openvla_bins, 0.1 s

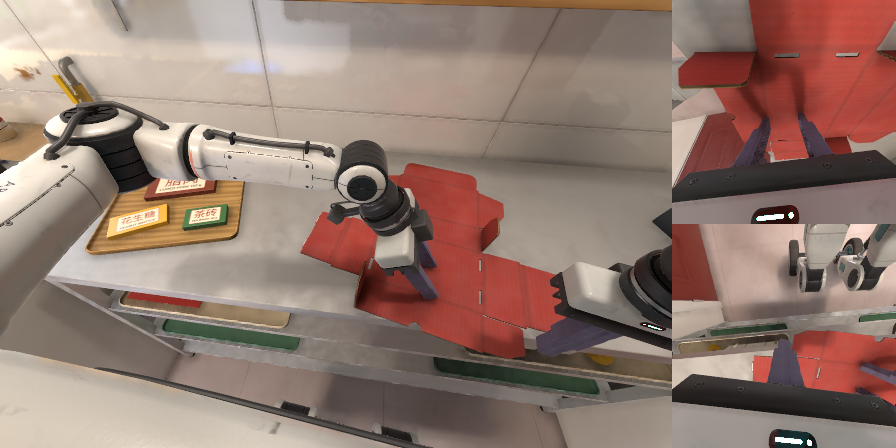R 317 180 377, 0 64 77, -93 -28 23, 0. L 170 97 462, 53 63 57, 21 -75 63, 52. Base. Head 12 50. Camera 435, 0 -64 -77

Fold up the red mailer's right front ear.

128 130 133 128 127 127 1 128 128 128 128 128 128 103 128 128 128 128 128
